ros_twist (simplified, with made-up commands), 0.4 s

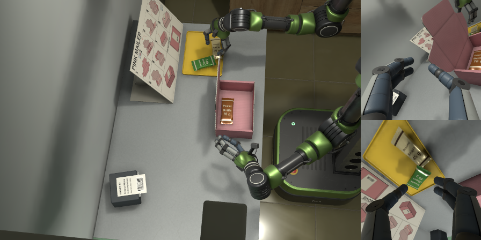R 589 -181 113, 19 12 -98, -83 55 -9, 53, tips 0 -36 146, 12 34 147, -12 34 147. L 524 292 207, 75 -66 -2, -47 -52 -71, 29, tips 0 24 145, 12 -23 147, -12 -22 146. Base. Camera 518 962 1831, 10 -41 -91, -99 -10 -6

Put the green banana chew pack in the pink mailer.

right_twist: {linear: {x: 0.059, y: 0.021, z: -0.049}, angular: {x: -0.18, y: 0.18, z: 0.60}}
right_gripper: {position: 0.044}
right_thumb: {thumb_x: 0.000, thumb_y: 0.011, thumb_z: 0.000}
right_index: {index_x: 0.000, index_y: -0.012, index_z: 0.000}
right_middle: {middle_x: 0.000, middle_y: -0.012, middle_z: -0.001}
left_twist: {linear: {x: 0.000, y: 0.000, z: 0.000}, angular: {x: 0.00, y: 0.00, z: 0.00}}
left_gripper: {position: 0.030}
left_thumb: {thumb_x: 0.000, thumb_y: 0.000, thumb_z: 0.000}
left_index: {index_x: 0.000, index_y: 0.000, index_z: 0.000}
left_middle: {middle_x: 0.000, middle_y: 0.000, middle_z: 0.000}
cmd_vel: {linear: {x: 0.000, y: 0.000}, angular: {z: 0.000}}
